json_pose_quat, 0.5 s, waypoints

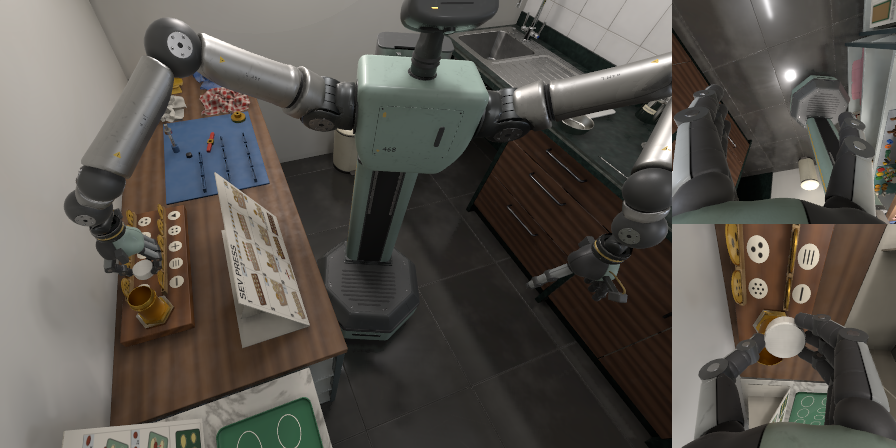R 421 -670 968, -1 1 -100, -53 85 1, 43, tips 0 -30 145, 23 21 146, 0 30 147, -23 23 146. L 435 372 1015, 0 0 -100, 0 -100 0, 126, tips 0 76 145, 23 -74 147, 0 -74 147, -23 -74 147. Base. Camera 822 -192 1706, -61 1 -79, -4 100 4
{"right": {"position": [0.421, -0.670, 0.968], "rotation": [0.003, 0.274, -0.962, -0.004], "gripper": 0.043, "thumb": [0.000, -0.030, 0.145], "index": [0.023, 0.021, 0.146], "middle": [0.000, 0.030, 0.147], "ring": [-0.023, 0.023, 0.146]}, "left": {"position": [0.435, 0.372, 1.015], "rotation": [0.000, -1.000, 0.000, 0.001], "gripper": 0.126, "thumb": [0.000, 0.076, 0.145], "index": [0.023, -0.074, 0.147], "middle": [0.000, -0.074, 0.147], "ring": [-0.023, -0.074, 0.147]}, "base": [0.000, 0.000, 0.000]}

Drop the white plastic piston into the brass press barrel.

{"right": {"position": [0.482, -0.670, 0.956], "rotation": [-0.001, 0.326, -0.945, -0.002], "gripper": 0.028, "thumb": [0.000, -0.020, 0.143], "index": [0.023, 0.019, 0.146], "middle": [0.000, 0.019, 0.145], "ring": [-0.023, 0.019, 0.145]}, "left": {"position": [0.434, 0.372, 1.015], "rotation": [0.003, -1.000, 0.000, 0.001]}, "base": [0.000, 0.001, 0.000]}
